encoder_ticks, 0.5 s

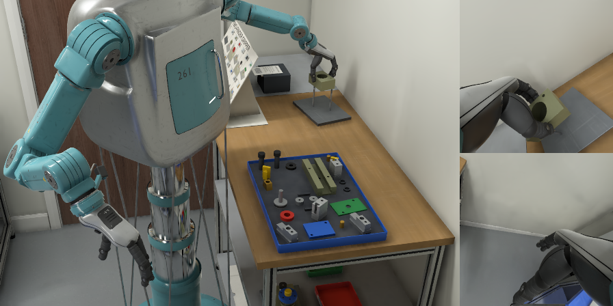R joints -22 29 46 124 53 -83 -15, 287 -482 1093, 0 0 -100, 100 0 0, 96, tips 15 -12 123, 21 106 124, 4 106 125. L joints -54 48 47 78 56 -36 21, 131 750 994, -1 0 -100, -58 -82 0, 52, tips 18 -11 125, 24 -78 125, 6 -78 125. Torso joints 513. Base. Camera 949 -1106 1888, -47 71 -52, 84 55 -1
1794,2377,2570,3454,2650,1104,1878,96,15,-12,123,21,106,124,4,106,125,1439,2591,2579,2933,2688,1642,2285,52,18,-11,125,24,-78,125,6,-78,125,513,0,0,2048

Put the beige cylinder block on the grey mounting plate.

1794,2377,2571,3453,2650,1105,1877,96,15,-12,123,21,106,124,4,106,125,1454,2606,2570,2918,2688,1634,2271,37,18,-39,120,23,-65,123,6,-63,121,514,0,0,2048
